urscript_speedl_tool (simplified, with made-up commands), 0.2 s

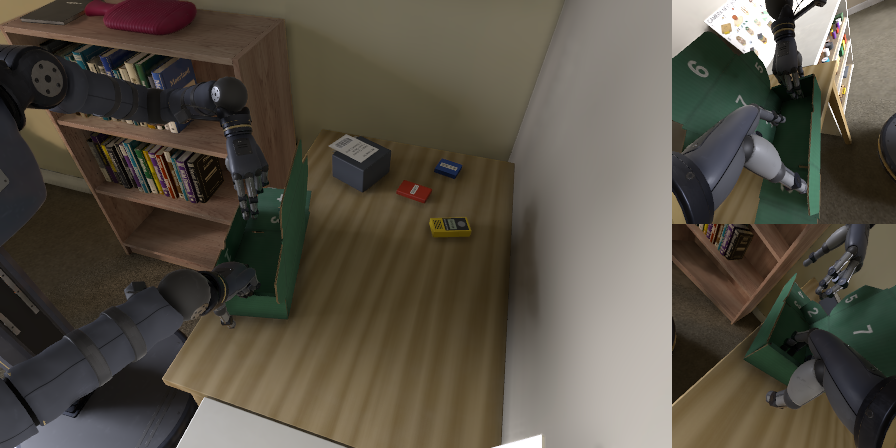R -197 678 456, 13 99 4, 13 -5 99, 68, tips 15 5 124, 24 88 125, 6 88 125, -10 40 66, -21 39 59. L -207 607 677, -4 99 -13, -39 10 91, 96, tips 15 12 123, 23 -102 126, 6 -105 125, -10 -40 66, -21 -39 60. Base. Camera 1505, -1 71 70, 100 1 0

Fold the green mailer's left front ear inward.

right: speedl(in_tool([0.000, 0.000, 0.000, 0.00, 0.00, 0.00]), a=5)
right: rq_move(75)
right: set_thumb([0.000, 0.000, 0.000])
right: set_index([0.000, 0.000, 0.000])
right: set_middle([0.000, 0.000, 0.000])
right: set_ring([0.006, -0.001, 0.001])
right: set_little([0.000, 0.000, 0.000])
left: speedl(in_tool([0.000, 0.000, 0.000, 0.00, 0.00, 0.00]), a=5)
left: rq_move(0)
left: set_thumb([0.000, 0.000, 0.000])
left: set_index([0.000, 0.000, 0.000])
left: set_middle([0.000, 0.000, 0.000])
left: set_ring([0.000, 0.000, 0.000])
left: set_little([0.000, 0.000, 0.000])
set_base([0.000, 0.000, 0.00])
